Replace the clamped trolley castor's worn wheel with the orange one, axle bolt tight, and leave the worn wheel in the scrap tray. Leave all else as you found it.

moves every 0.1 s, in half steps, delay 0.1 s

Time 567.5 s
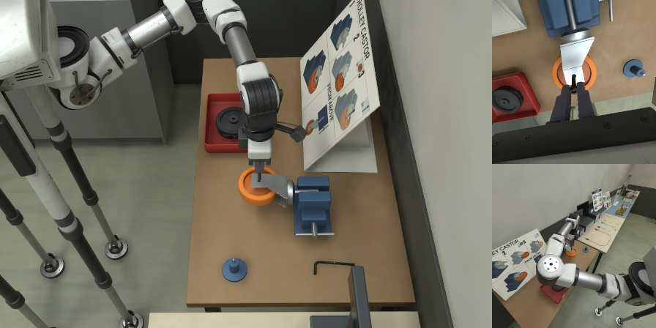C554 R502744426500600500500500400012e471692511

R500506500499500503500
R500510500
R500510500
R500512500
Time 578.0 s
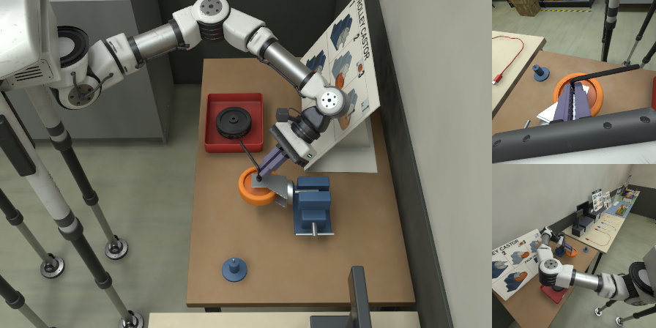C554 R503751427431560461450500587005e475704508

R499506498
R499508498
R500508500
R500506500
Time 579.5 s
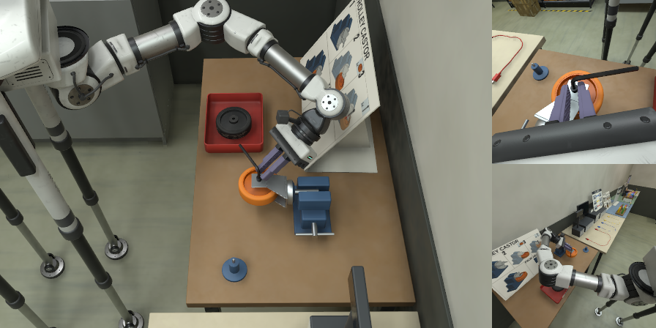C554 R503752427431560460450500587013e475705508

R528490515517500472500
R531492507523500460500
R538496493522500459500
R525500466521500461500
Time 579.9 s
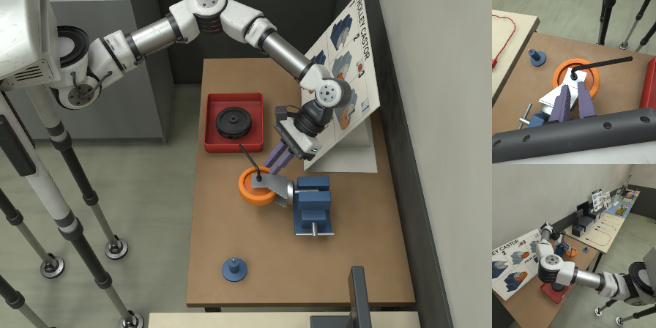C554 R509750429444577468450500587013e474697507

R498502436520500464500
R458500433521500466500e492442475
R421500454521500466500e481458508
R407498499520500464500e471480546
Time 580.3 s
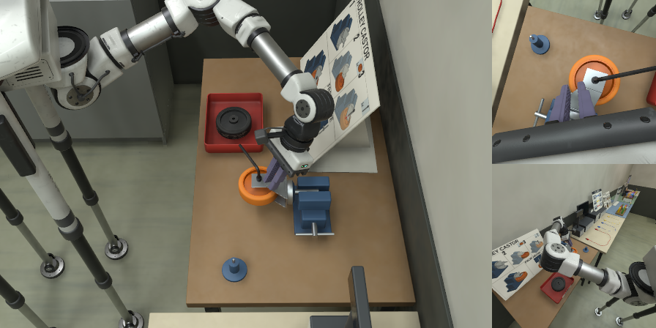C554 R506750418466592481450499587013e474686501

R417498547518500465500e463500573
R453498575518500465500e462512576
R491500584521500466500e466512564
R511500565515500474500e475504540
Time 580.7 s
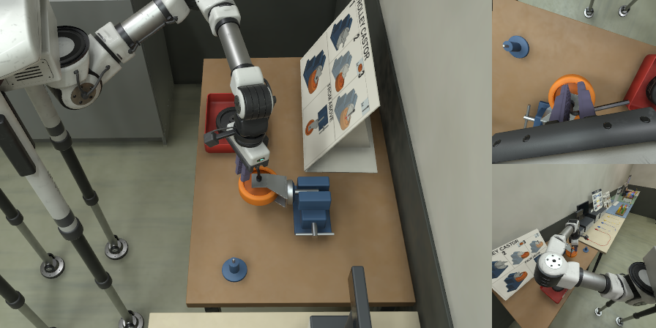C554 R492750427491599494450501587013e467684513

R511500532507498486500e487498516
R504500509503500497500
hold
hold
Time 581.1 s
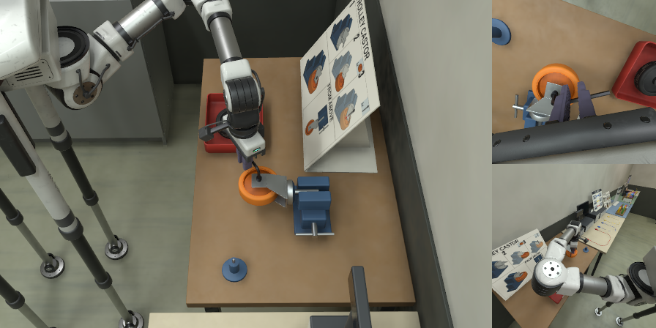C554 R494750433500600500450500587013e463684518

R521500513500498500487
R544502523500494500500
R567502516500492500500
R576502491500492500500
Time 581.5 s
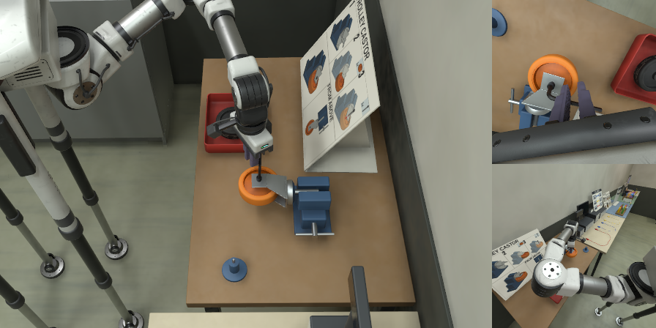C554 R499750436500600500448500585006e463685519

R571502456502492499500
R549502428502492499500
R508500415499492498500
R470500417499492498500
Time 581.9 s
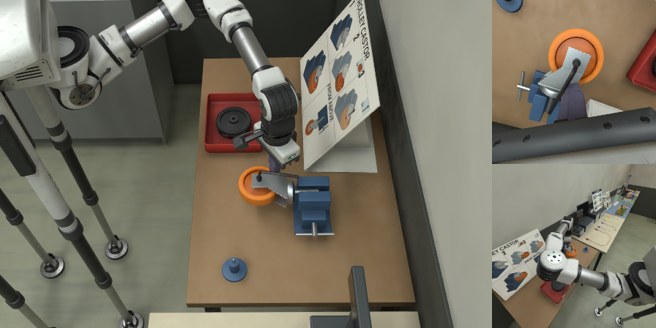C554 R512751426499600500443499582000e470687509

R434498445500490500500
R414498479500490500500
R415500526500490500500e479506550
R434500561500492500500e473528576
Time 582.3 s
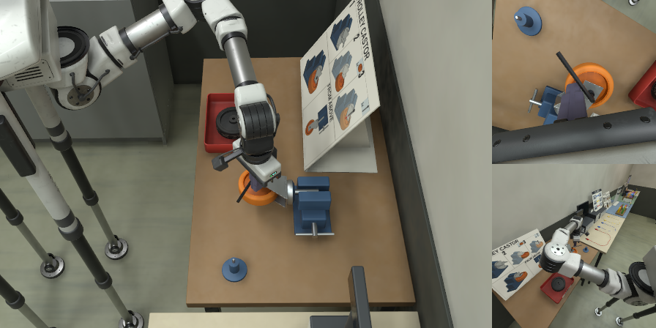C554 R498750417500600500438500578000e472684502

R476500585500492500500e464528582
R518500586500492500500
R555502566501490502500
R581502534501490502500
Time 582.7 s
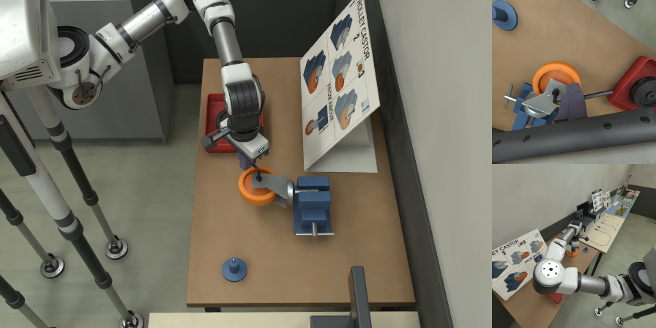C554 R495751433501600500433500574000e465688517

R587502491500492500500
R574502453500492500500
R537500422500492500500
R501502411502490499500
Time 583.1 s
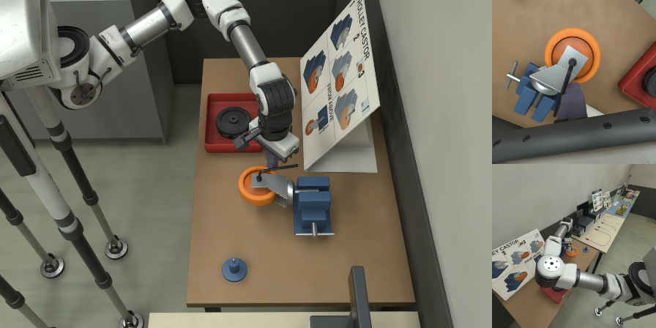C554 R511751430499600500429500570000e469690513

R456500425501490497500
R426500450499490498500
R412498495500492500500
R419498535500492500500e473490550
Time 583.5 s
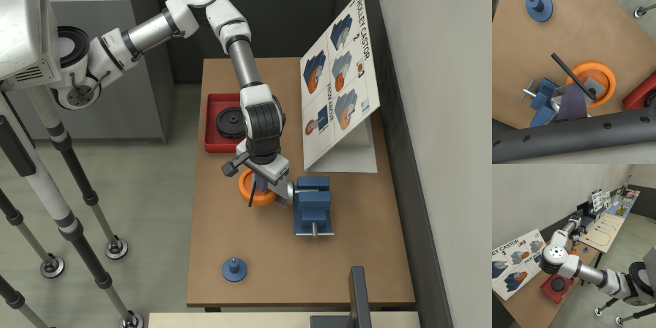C554 R501751417500600500424500565000e474688502

R449500571500492500500
R486500588498490501500
R531500580499490503500
R563502559501490502500
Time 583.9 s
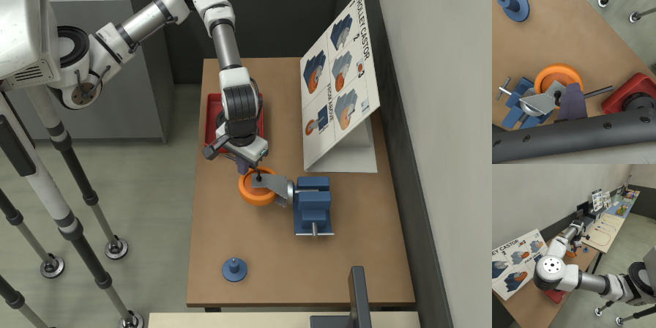C554 R493751431501600500420501560000e466686515

R584502520501492502500
R587502480500492500500
R564502439502492499500
R529502417502490499500
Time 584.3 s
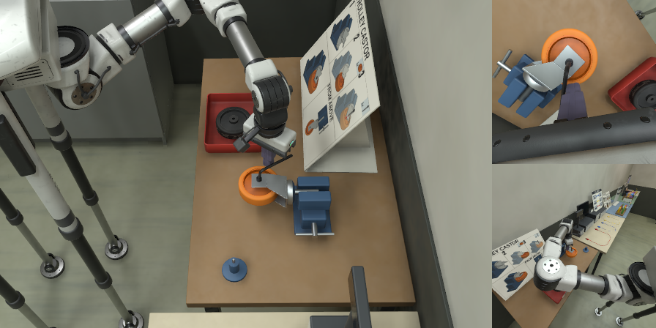C554 R510751433499600500416500555000e467688515

R484500414501490497500
R447498429499492498500e516494461
R419498466499492498500e498492496
R412500506500490500500
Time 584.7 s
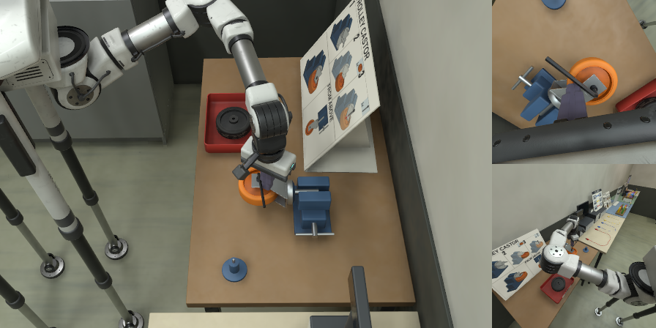C554 R507751418500600500413500550000e474687502

R430500550500490500500
R457498576498492501500
R501500586498492501500
R539502579501492502500
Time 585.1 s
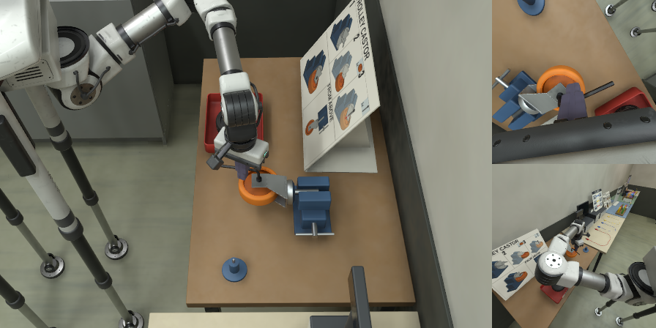C554 R492751428501600500410501544000e467685512

R573502548501490502500
R588502509501490502500
R580502463500492500500
R556502432502492499500
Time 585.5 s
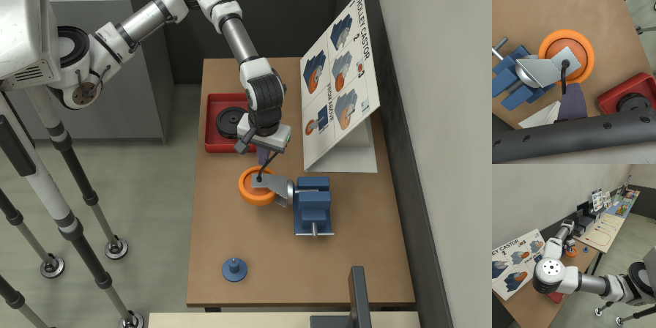C554 R507751435499600500407500537000e465687517

R517500409502490499500
R480500404502490499500e535502427
R446500420499492498500e520496453
R424500447499494498500
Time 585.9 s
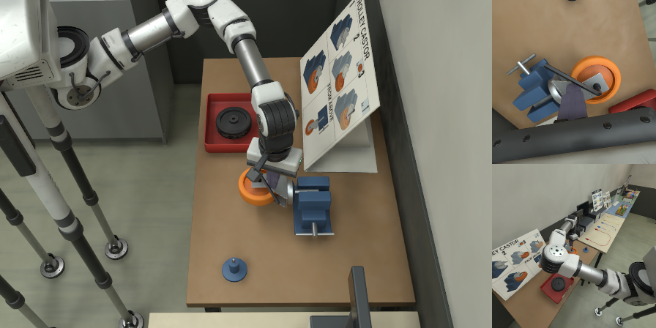C554 R509751417499600501405499531000e474687502

R415498476
R417498497
R429498522
R443500540
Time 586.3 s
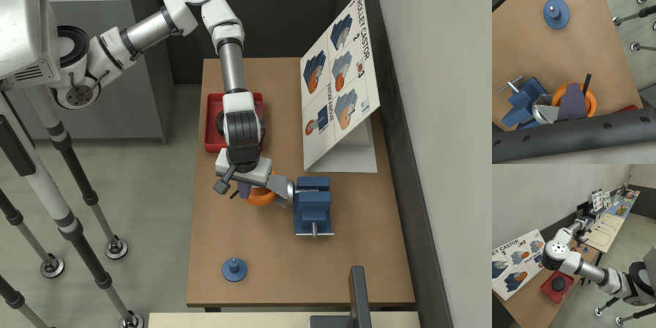C554 R492751413501600500404501530000e473684500

R459500553
R474500558
R487500557
R494500554e473510550
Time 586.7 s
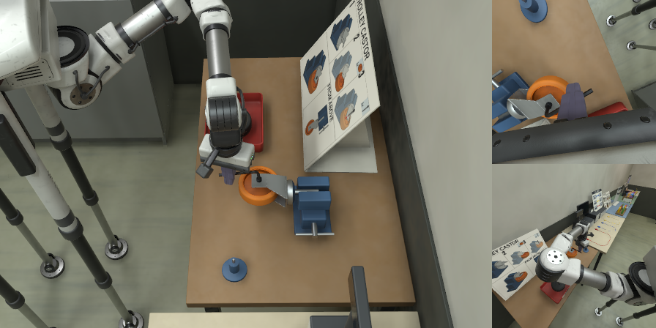C554 R485751423501600500404501530000e467682510

R498500548e477512540
R501502540e482506529
R505502528
R505502517503498501500
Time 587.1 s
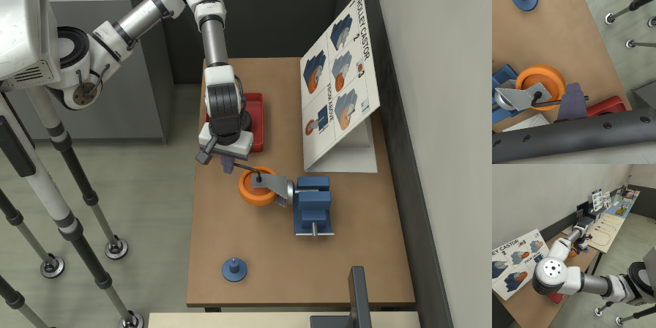C554 R484751430501600499405501530000e463684518

hold
hold
R507502517
R509502522
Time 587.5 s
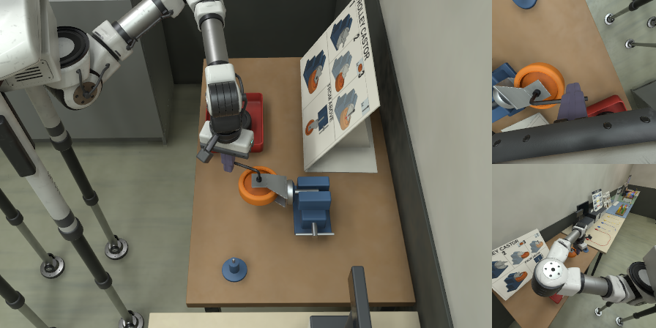C554 R484751431500600499405500530000e462684519

R509502522
hold
hold
R505502507496498502517
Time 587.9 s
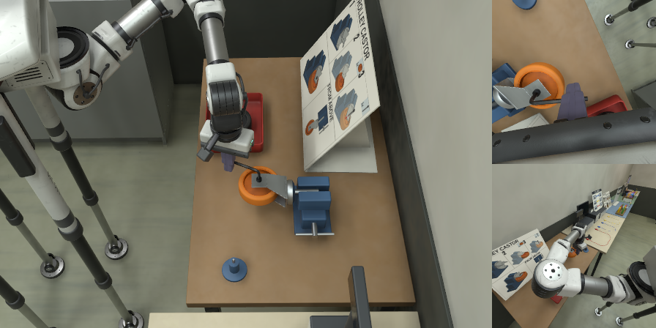C554 R485751431500600498405500530000e462684520

R501498491487498505500
R500484485477498507500
R500468483470500510500
R507458491466500512500
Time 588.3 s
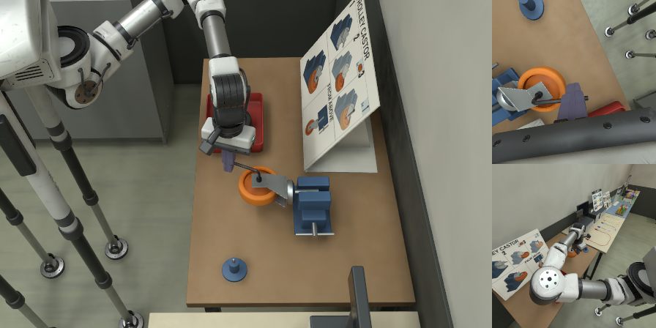C554 R484750430496599489404500529000e461688523

R520458501466500512500
R534470510463500511500
R545484514463500511500
R551494518463500511500
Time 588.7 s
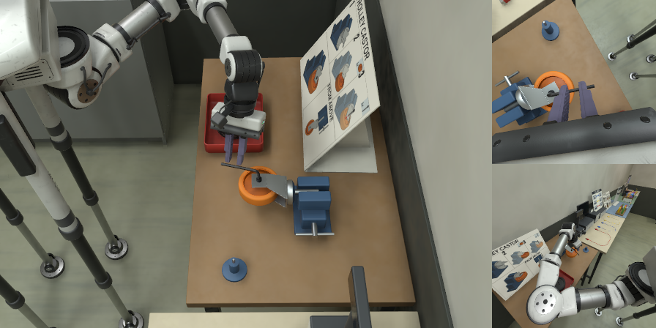C554 R488742429489593465405500530017e456698532

R551500518466500512500
R550504516466500512500
R549510515466500512500e493588505
R537524506463500511500e490594502
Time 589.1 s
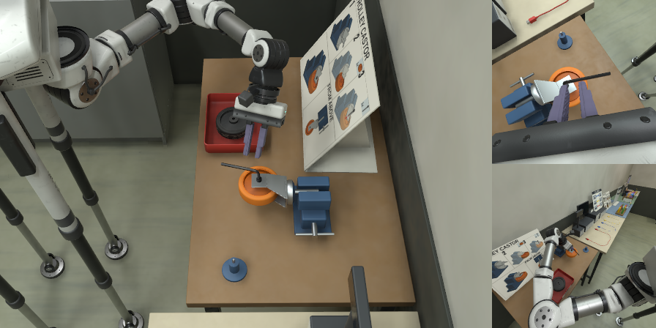C554 R499742433481578440405500530017e454713536

R522536495465500510500e487590499
R511538489471500508500e486578497
R502528488477500507500e487564495
R499516492487498505500
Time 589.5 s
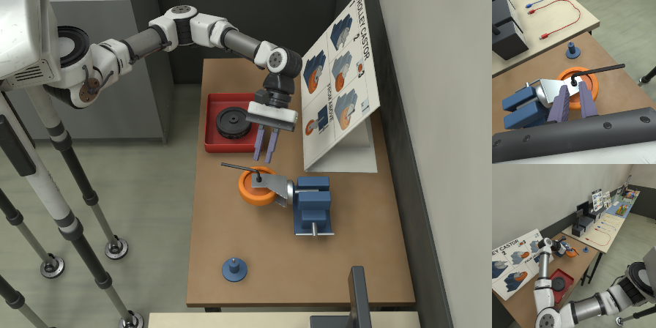C554 R504749433476561424405500530017e452731536

hold
R498500501500500500500
hold
R500502500
R499506492499500498500
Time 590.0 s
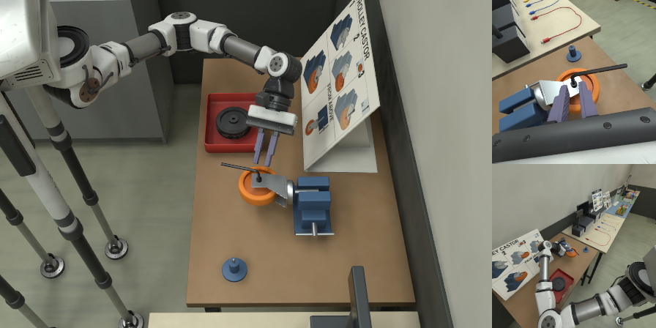C554 R503750432475557422405500530017e450736535

R496512484498500496500
R494516481498500496500
R495516483498500496500
R496514484497500497500
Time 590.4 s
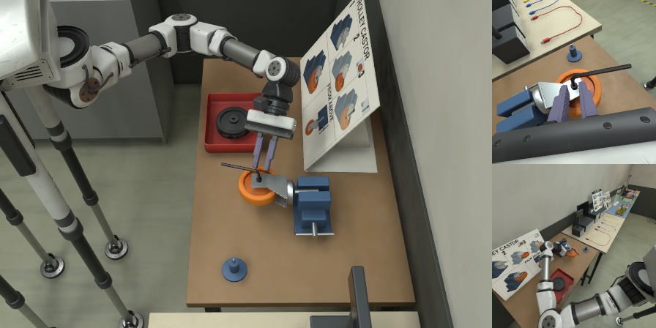C554 R503752430476557421405502530017e450738535

R495510487
R497506493499500498500
hold
hold
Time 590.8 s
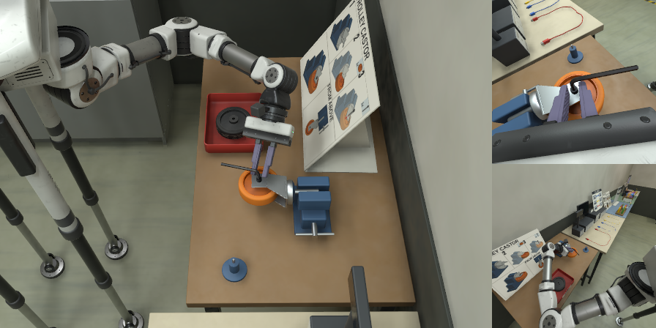C554 R502754427477556421405504530017e450740534

R500500500500500500483
hold
hold
hold
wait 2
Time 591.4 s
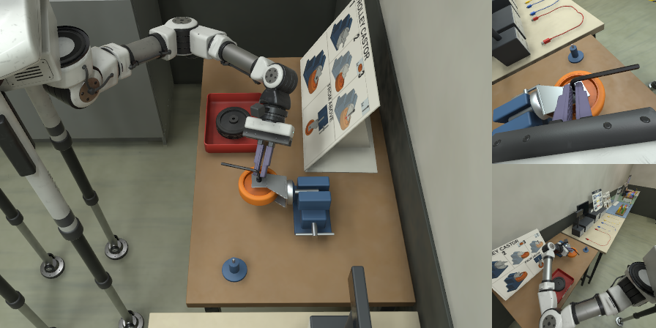C554 R502754427478557421405504530006e450739534

hold
R498492501
R499480498502504499500
R504468494511522495500
R512462487520540492500
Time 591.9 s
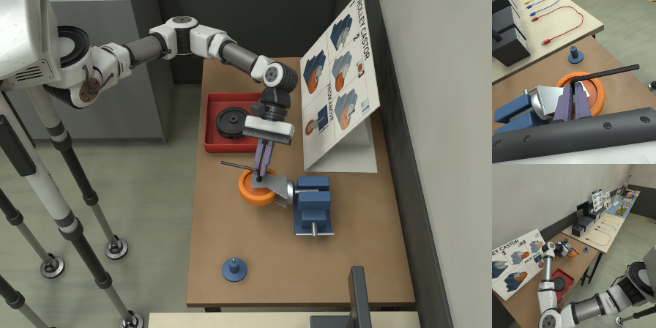C554 R502753427477557421405504531005e451738534

R521466476525552488500
R528476467524554484500
R532488461523552482500
R533494459522552480500
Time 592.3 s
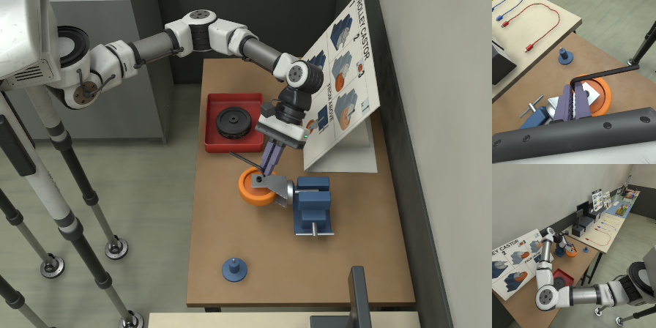C554 R506746423459570442421504561005e467724520

R534498456521552476500
R535502458518552475500
R535504458515552472500
R535504458512552471500e522446407
